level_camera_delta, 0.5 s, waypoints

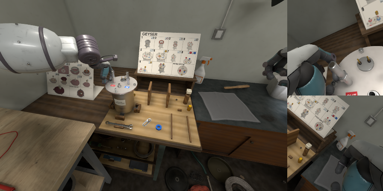R 472 212 329, -1 100 0, -1 0 100, 11, tips 24 36 133, 26 80 136, 9 54 93. L -215 355 559, 0 100 1, 16 1 -99, 0, tips 13 -45 133, 37 -67 135, 9 -56 87. Base. Head 11 40. Camera 583, 0 64 77, 100 0 0

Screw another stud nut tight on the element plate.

R500500501500500500501t500500500m500500499 L500501501500500500507t512507500i490492500m500500500
